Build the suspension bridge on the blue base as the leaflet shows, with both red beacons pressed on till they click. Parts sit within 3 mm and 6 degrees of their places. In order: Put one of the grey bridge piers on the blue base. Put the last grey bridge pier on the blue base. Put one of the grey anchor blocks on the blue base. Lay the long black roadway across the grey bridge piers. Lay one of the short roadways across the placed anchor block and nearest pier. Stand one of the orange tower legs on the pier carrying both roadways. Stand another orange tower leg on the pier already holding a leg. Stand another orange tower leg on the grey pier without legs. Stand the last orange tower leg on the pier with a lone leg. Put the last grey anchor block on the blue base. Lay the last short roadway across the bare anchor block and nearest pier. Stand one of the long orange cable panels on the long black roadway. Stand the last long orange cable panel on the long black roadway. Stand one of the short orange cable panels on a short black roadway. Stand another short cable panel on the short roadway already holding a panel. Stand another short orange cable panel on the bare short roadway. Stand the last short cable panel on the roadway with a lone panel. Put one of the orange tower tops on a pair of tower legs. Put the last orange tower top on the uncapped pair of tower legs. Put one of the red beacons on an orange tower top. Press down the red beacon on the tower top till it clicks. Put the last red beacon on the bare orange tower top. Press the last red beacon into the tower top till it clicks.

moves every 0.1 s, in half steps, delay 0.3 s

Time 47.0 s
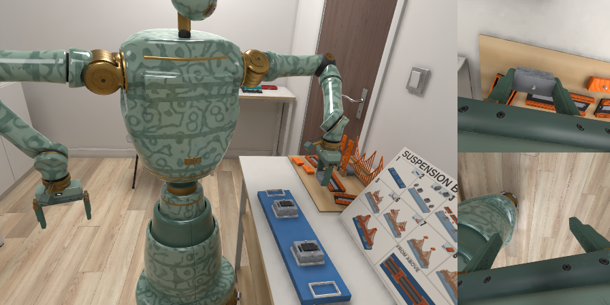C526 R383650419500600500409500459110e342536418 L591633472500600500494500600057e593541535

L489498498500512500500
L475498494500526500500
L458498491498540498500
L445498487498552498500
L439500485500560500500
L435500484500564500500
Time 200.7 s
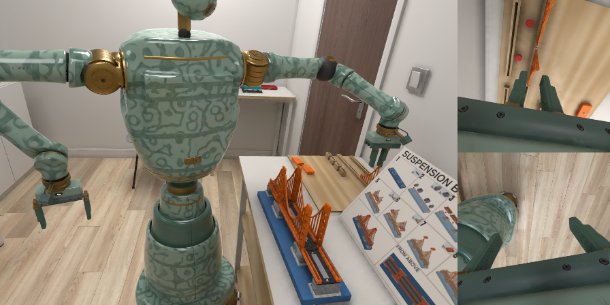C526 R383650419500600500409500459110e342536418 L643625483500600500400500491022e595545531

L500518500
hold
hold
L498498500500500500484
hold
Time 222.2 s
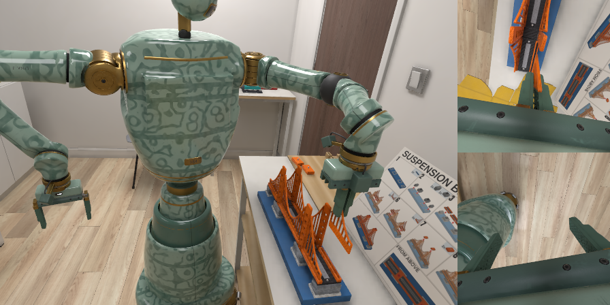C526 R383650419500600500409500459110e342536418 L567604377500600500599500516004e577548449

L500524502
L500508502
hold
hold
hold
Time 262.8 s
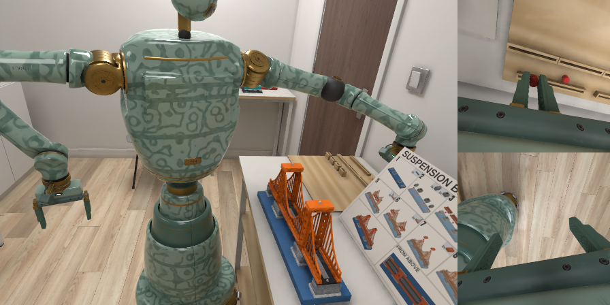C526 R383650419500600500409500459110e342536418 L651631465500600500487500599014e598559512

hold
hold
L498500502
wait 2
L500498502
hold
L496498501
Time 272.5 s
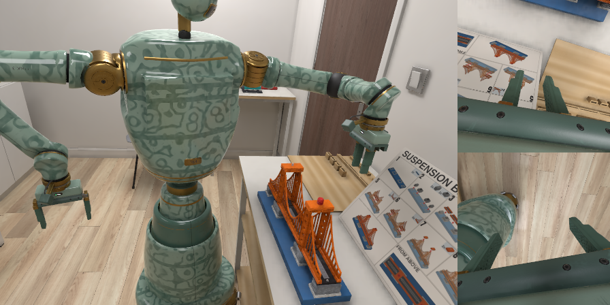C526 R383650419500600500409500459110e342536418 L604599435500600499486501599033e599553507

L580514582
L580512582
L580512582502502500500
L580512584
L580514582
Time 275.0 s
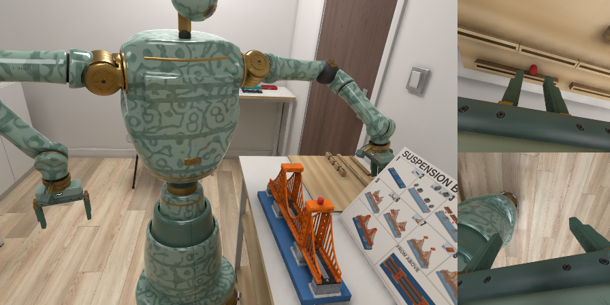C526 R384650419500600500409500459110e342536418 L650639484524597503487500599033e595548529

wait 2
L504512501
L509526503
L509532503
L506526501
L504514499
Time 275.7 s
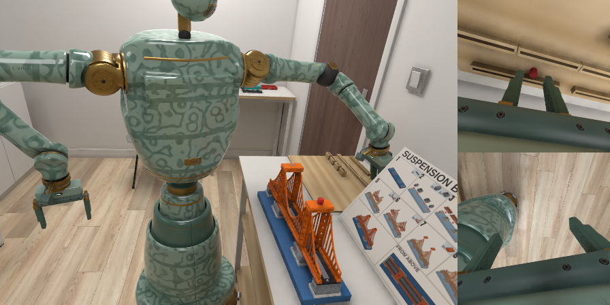C526 R383650419500600500409500459110e342536418 L650642485524597503487500599033e596550528

L502504500
hold
L498500500500500500479
hold
hold
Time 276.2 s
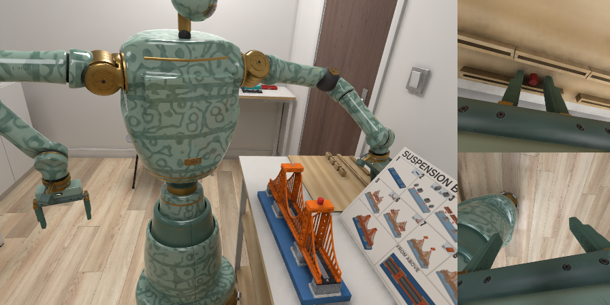C526 R383650419500600500409500459110e342536418 L652646485524597503487500599033e596553526

hold
L500496502
L500480500500500500497
L500460500
L500442500
L500434500
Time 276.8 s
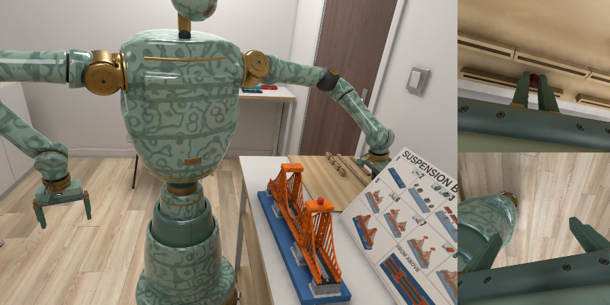C526 R383650419500600500409500459110e342536418 L652646485524597503487500599014e596552526

L500442500
L500458500
L500478500
L500492500
hold
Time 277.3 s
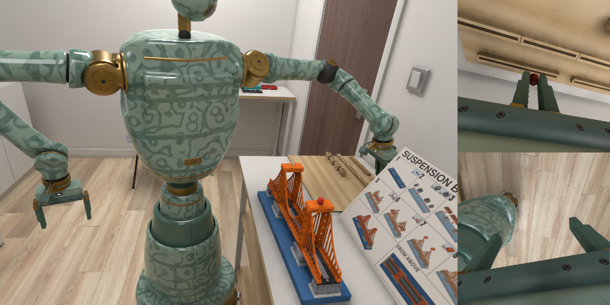C526 R383650419500600500409500459110e342536418 L652632485524597503487500599014e595545531

hold
L480492491500490500500
L458482480500480500500
L434472468500470500500
L417466461500462500500
L404464455500458500500
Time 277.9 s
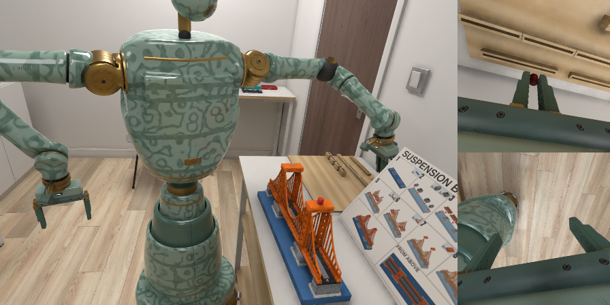C526 R384650419500600500409500459110e342536418 L648628483523597505480500598014e594543532

L399462451500454500500
L399462451500454502500
L399462451500454502500
L399462449500454502500
L397462450500454502500
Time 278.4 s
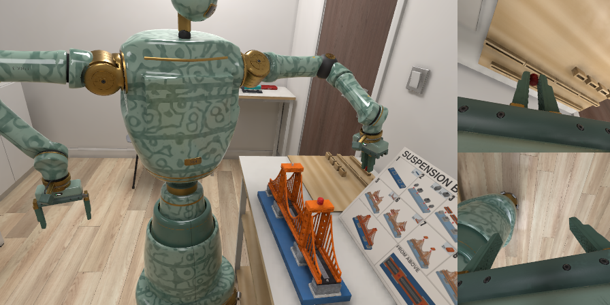C526 R383650419500600500409500459110e342536418 L626620473522597512449501586014e595543531

L397462450500454502500e513532445
L397462450502454502500e514530435
L396460448502452502500e513528427
L395462450500454502500
L397460450500454502500
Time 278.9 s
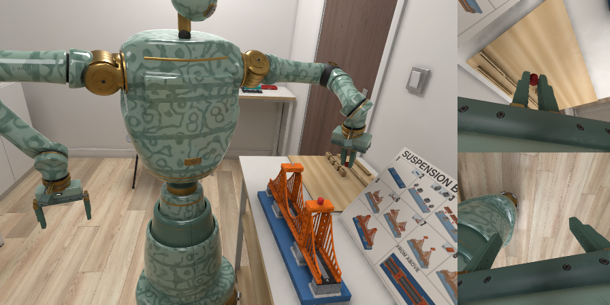C526 R383650419500600500409500459110e342536418 L600610460515597519419501559014e598550520

L397460450500454502500
L396460448500454502500
L396460448500454502500
L401462451502456502500
L410470458502460502500
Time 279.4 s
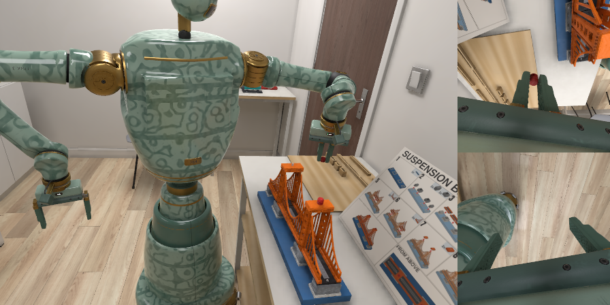C526 R383650419500600500409500459110e342536418 L574600447506597523402501521014e599552499

L436490470500472502500
L463510482498484502500
L485514492498492502500
hold
L498500500
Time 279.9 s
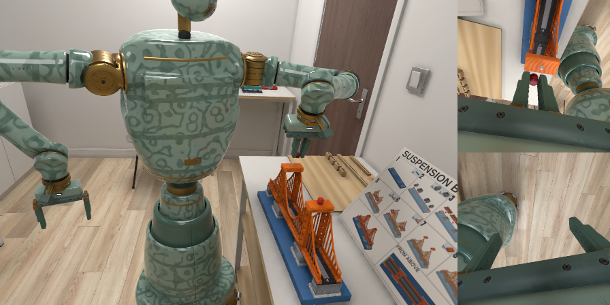C526 R383650419500600500409500459110e342536418 L553593437498597524401501489014e596548482

hold
hold
hold
L502502502
L502506502
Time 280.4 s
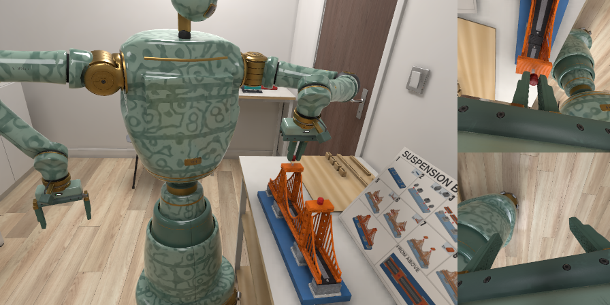C526 R383650419500600500409500459110e342536418 L552595436497597524401500487014e596549481

L502508502
L500508502
L500508500
L500506500e498512500
L500506500
L500508502
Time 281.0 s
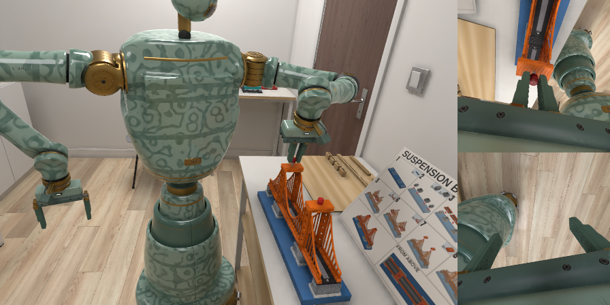C526 R383650419500600500409500459110e342536418 L552597436497597524401500487014e596550482

L500510502
L500510500500500498500
L500506500
L500500502500500500500
L500500502
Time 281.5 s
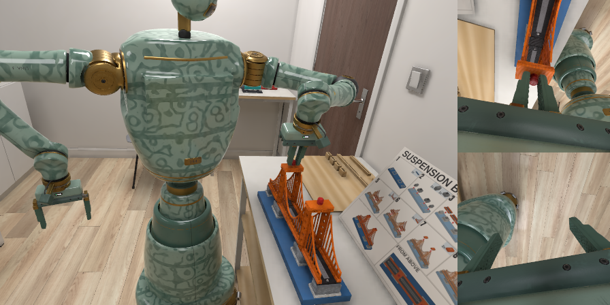C526 R383650419500600500409500459110e342536418 L552599436497597523401500487014e596553482

hold
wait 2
L500500500
L500500500500500500511
hold
hold
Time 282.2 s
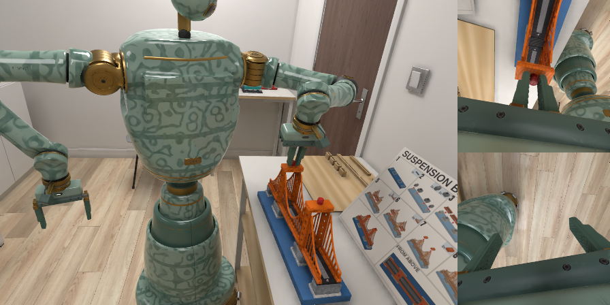C526 R383650419500600500409500459110e342536418 L552599436497597524401500487014e596553482

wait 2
L500490500
L500482500
L500478500489500498500
L500480502475500496500
L500486502469500497500
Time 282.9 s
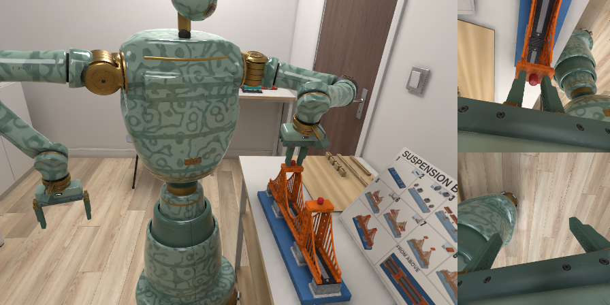C526 R383650419500600500409500459110e342536418 L552598436497597524401500487025e596551482

L500492502469500497500
L500498500477500498500
hold
hold
hold
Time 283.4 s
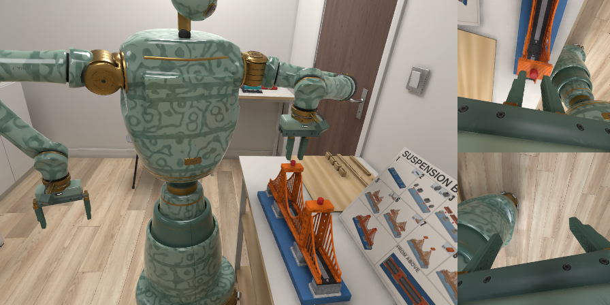C526 R383650419500600500409500459110e342536418 L552594436500600502401500487025e598552491

L500498500500500500475
hold
hold
hold
L498504502
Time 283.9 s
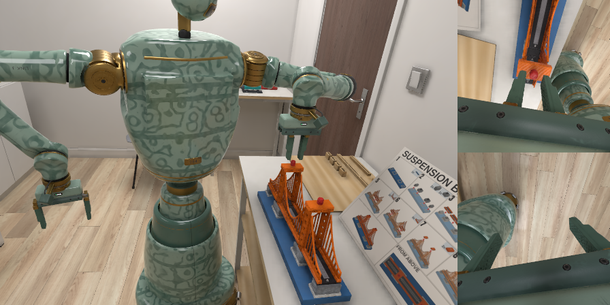C526 R383650419500600500409500459110e342536418 L552594436500600500401500487000e598552491

L498510502
L500516502
L500514500
L500510500
L500514500
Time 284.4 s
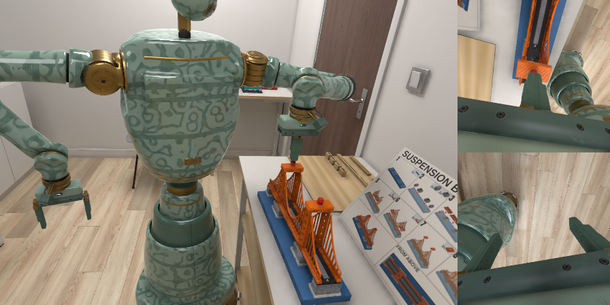C526 R383650419500600500409500459110e342536418 L552596436500600500401500487000e598553491

L502518502
L502520502
L500522502
hold
hold
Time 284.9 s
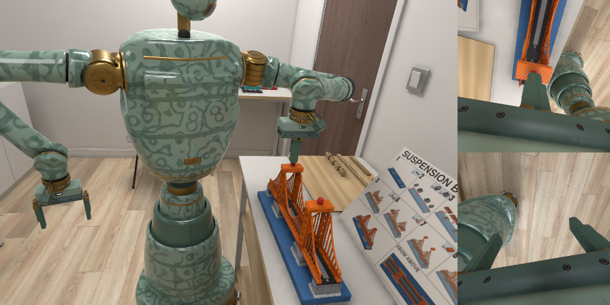C526 R383650419500600500409500459110e342536418 L552597436500600499401500487000e598554492

L502522502
hold
L502512502502500500540
L500486500500500500540
L498458500500500500540
L498434500498500500540
L498434500500500500540
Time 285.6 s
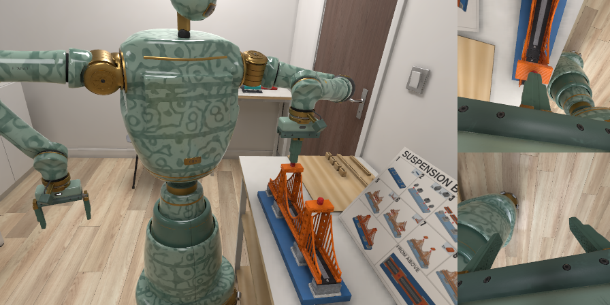C526 R383650419500600500409500459110e342536418 L552597436500600499401500487018e598553491

L500450500500500500539
L500468500
L500484500
hold
hold
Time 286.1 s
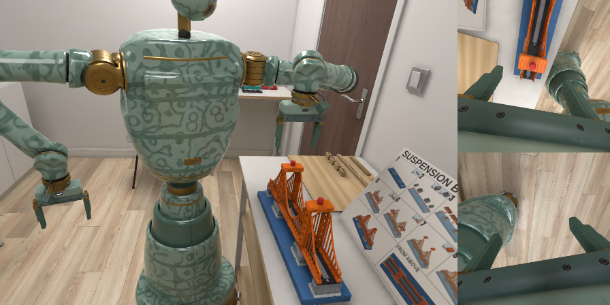C526 R383650419500600500409500459110e342536418 L552583436500600499401500487110e598545490

hold
hold
hold
hold
hold
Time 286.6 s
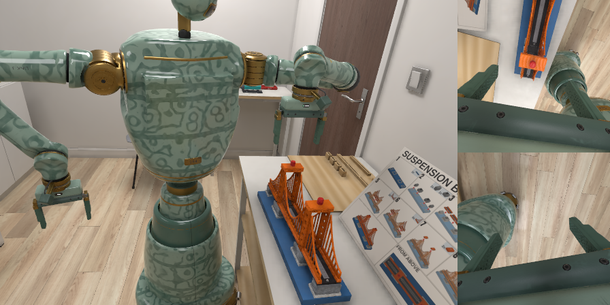C526 R383650419500600500409500459110e342536418 L552582436500600499401500487110e598544490

hold
hold
hold
hold
hold
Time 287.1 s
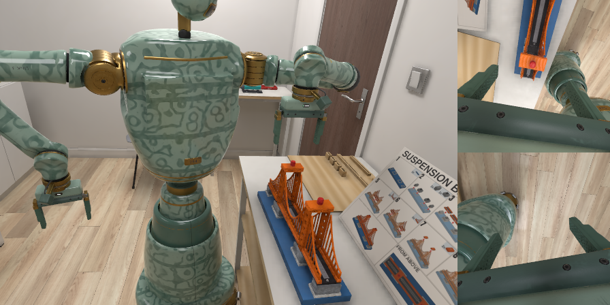C526 R383650419500600500409500459110e342536418 L552582436500600499401500487110e598544490

done
